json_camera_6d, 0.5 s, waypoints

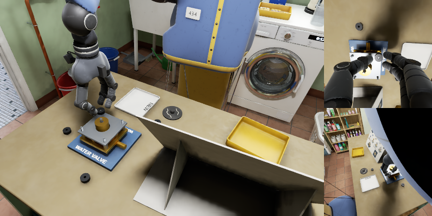R -195 -9 675, -3 74 67, 50 -56 65, 26, tips 0 -25 177, 15 23 178, -15 23 178. Camera 552, 3 -75 -66
{"arm": {"position": [-0.195, -0.009, 0.675], "rotation": [-0.863, -0.358, 0.355, 0.504, -0.565, 0.654], "gripper": 0.026, "thumb": [0.000, -0.025, 0.177], "index": [0.015, 0.023, 0.178], "middle": [-0.015, 0.023, 0.178]}}

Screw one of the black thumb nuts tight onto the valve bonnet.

{"arm": {"position": [-0.193, -0.009, 0.675], "rotation": [-0.905, 0.256, -0.340, -0.424, -0.613, 0.667], "gripper": 0.026, "thumb": [0.000, -0.026, 0.177], "index": [0.015, 0.024, 0.178], "middle": [-0.015, 0.023, 0.178]}}
